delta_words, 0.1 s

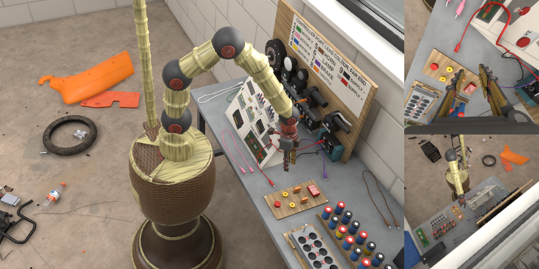R 395 1363 1134, 14 99 -7, 48 -1 88, 40. Base. Camera 1483, 1 72 69, 100 -1 0

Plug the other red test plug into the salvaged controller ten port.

R left 48 down 9 near 12 cw 15 tipleft 1 B500500500
